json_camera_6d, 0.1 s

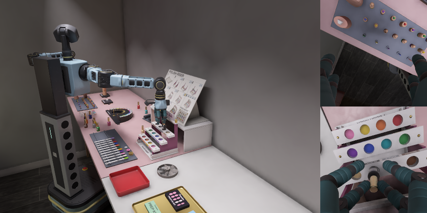R 2 82 1309, 1 94 34, -22 -33 92, 26, tips 19 -21 131, 19 21 131, -19 13 132, -19 -13 132. L -810 -272 2116, 1 94 33, 82 18 -55, 112, tips 19 66 131, 19 -66 131, -19 -66 131, -19 66 131. Base. Camera 1458, -1 -94 -33
{"right": {"position": [0.002, 0.082, 1.309], "rotation": [-0.975, 0.083, -0.206, -0.222, -0.329, 0.918], "gripper": 0.026, "thumb": [0.019, -0.021, 0.131], "index": [0.019, 0.021, 0.131], "middle": [-0.019, 0.013, 0.132], "ring": [-0.019, -0.013, 0.132]}, "left": {"position": [-0.810, -0.272, 2.116], "rotation": [0.579, -0.277, 0.767, 0.815, 0.185, -0.549], "gripper": 0.112, "thumb": [0.019, 0.066, 0.131], "index": [0.019, -0.066, 0.131], "middle": [-0.019, -0.066, 0.131], "ring": [-0.019, 0.066, 0.131]}, "base": [0.000, 0.000, 0.000]}

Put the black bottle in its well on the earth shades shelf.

{"right": {"position": [0.002, 0.089, 1.312], "rotation": [-0.975, 0.083, -0.206, -0.222, -0.329, 0.918], "gripper": 0.027, "thumb": [0.019, -0.021, 0.131], "index": [0.019, 0.022, 0.131], "middle": [-0.019, 0.006, 0.130], "ring": [-0.019, -0.006, 0.130]}, "left": {"position": [-0.810, -0.272, 2.116], "rotation": [0.579, -0.277, 0.767, 0.815, 0.185, -0.549], "gripper": 0.112, "thumb": [0.019, 0.066, 0.131], "index": [0.019, -0.066, 0.131], "middle": [-0.019, -0.066, 0.131], "ring": [-0.019, 0.066, 0.131]}, "base": [0.000, 0.000, 0.000]}
